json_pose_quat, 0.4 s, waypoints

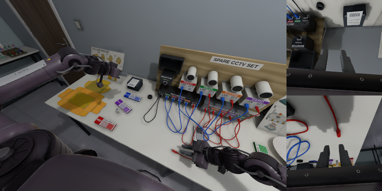R 359 -106 70, 11 66 -74, -99 17 0, 21. L 552 360 314, 76 -20 -62, 26 97 0, 28. Base. Head 24 46. Camera 128 33 659, 63 28 -72, 41 -91 0
{"right": {"position": [0.359, -0.106, 0.070], "rotation": [0.275, -0.602, 0.712, 0.233], "gripper": 0.021}, "left": {"position": [0.552, 0.360, 0.314], "rotation": [0.433, 0.116, 0.892, -0.057], "gripper": 0.028}, "base": [0.000, 0.000, 0.000], "head": [0.417, 0.804]}

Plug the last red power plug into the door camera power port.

{"right": {"position": [0.349, -0.092, 0.055], "rotation": [0.267, -0.624, 0.694, 0.241]}, "left": {"rotation": [0.434, 0.116, 0.892, -0.057]}}
